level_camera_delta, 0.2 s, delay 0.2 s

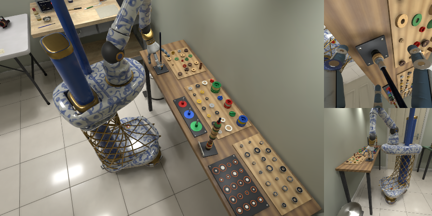R -30 909 1066, 34 93 -17, 84 -37 -39, 142, tips 0 -82 147, 71 41 147, -70 41 147. Base. Camera 1760, -1 81 59, 100 1 0

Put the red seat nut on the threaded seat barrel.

R470495524501495502479t500515500i489494499m511494499 B500500500
